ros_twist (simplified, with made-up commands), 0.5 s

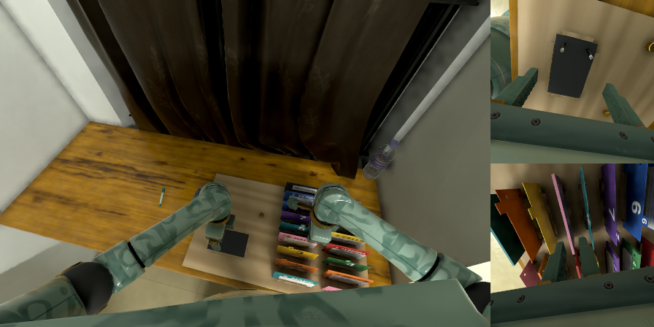R 307 -228 877, 1 0 -100, 95 -30 1, 20. L 346 48 852, 0 1 -100, 95 -30 0, 96. Base. Camera 96 -6 1540, 60 -5 -80, -9 -100 0

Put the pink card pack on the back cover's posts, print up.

right_twist: {linear: {x: -0.007, y: 0.006, z: -0.054}, angular: {x: 0.00, y: 0.01, z: 0.00}}
right_gripper: {position: 0.020}
left_twist: {linear: {x: 0.000, y: 0.000, z: 0.000}, angular: {x: 0.00, y: 0.00, z: 0.00}}
left_gripper: {position: 0.096}
cmd_vel: {linear: {x: 0.000, y: 0.000}, angular: {z: 0.000}}
